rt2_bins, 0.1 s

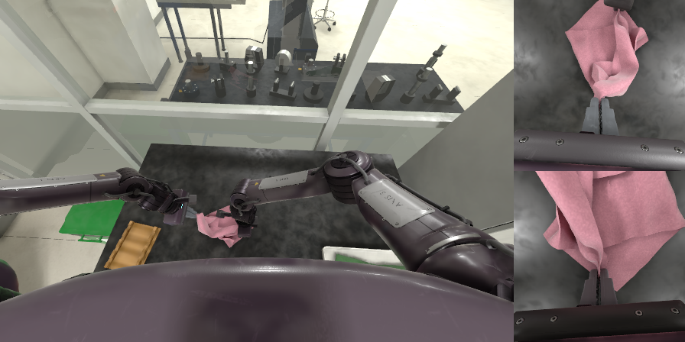R 343 44 826, 0 0 -100, 100 -4 0, 3. L 370 243 918, 8 -26 -96, -100 4 -9, 2. Base. Head 0 58. Camera 125 3 1622, 53 0 -85, 0 -100 0

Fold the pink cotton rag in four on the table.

0 129 125 138 128 128 128 243 128 128 131 130 128 129 255 128 128 128 128 128
